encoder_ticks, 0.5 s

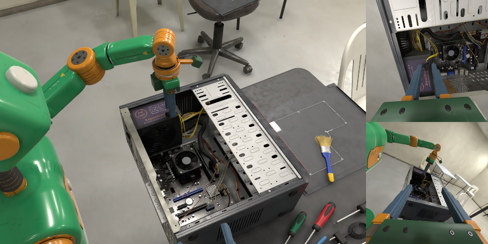R joints 25 61 29 87 -47 102 -69, 327 -242 309, 30 94 -18, 89 -20 42, 80. L joints 108 25 -89 53 -81 104 25, 454 170 188, 3 -2 -100, -9 -100 2, 24. Torso joints 674. Camera 198 -420 908, 28 57 -77, 89 -45 0
2336,2745,2382,3042,1516,3211,1268,80,3280,2330,1032,2655,1124,3237,2330,24,674

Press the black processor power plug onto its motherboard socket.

2337,2744,2382,3041,1517,3212,1267,80,3276,2298,1026,2597,1120,3246,2302,24,674
